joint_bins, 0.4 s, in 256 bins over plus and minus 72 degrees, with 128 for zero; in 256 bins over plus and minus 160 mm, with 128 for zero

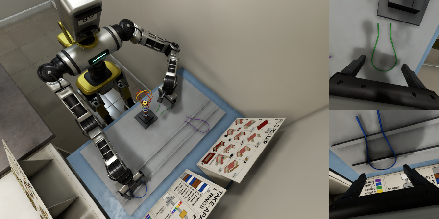R joints 52 3 7 58 0 -80 -7, 675 -280 66, 50 -1 -87, 2 100 0, 100. L joints 56 42 -59 106 67 -103 143, 425 187 57, -1 0 -100, -100 4 1, 98. Torso joints 460. Base. Camera 734 -232 984, -26 35 -90, 72 69 6

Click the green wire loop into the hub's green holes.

128 128 128 128 128 128 128 231 122 131 126 127 124 135 124 227 128 128 128 128
